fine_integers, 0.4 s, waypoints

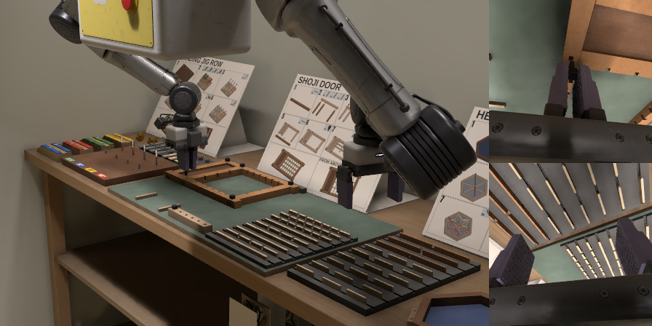R 304 -220 153, 0 0 -100, -96 26 0, 94. L 309 425 69, 0 0 -100, 100 0 0, 10. Base. Camera -652 -1125 581, 57 78 -27, 80 -59 -1
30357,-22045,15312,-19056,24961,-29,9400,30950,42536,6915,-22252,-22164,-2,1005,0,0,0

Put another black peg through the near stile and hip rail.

30352,-22038,15313,-19083,24835,-20,9400,30849,42528,6232,-22158,-22264,-50,4,-3,-1,-3
